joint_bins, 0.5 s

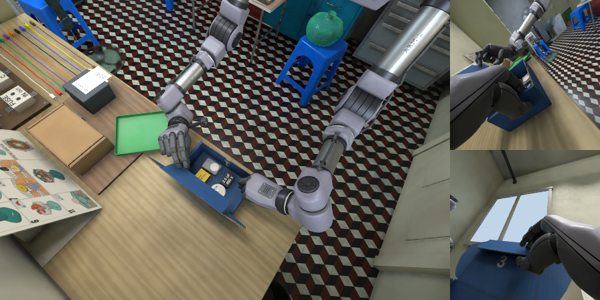R joints 17 6 62 137 -55 -112, 606 -83 957, 65 73 -19, 28 0 96, 23, tips 15 27 124, 22 65 125, 5 66 123, -12 42 61, -27 38 56. L joints 25 -2 73 53 -93 -86, 524 91 851, 5 -29 -96, 2 96 -29, 3, tips 15 -38 123, 21 -56 126, 5 -57 125, -12 -42 56, -28 -40 50. Torso joints 520. Base. Camera 748 111 1506, -39 -21 -89, -58 81 6

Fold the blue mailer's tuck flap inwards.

108 129 193 103 160 170 63 128 129 129 128 128 128 128 130 129 128 127 131 128 128 129 128 128 128 128 128 128 0 128 128 128 128 128 128 128 128 128 128 128 128 128 128 128 128 128 128 128
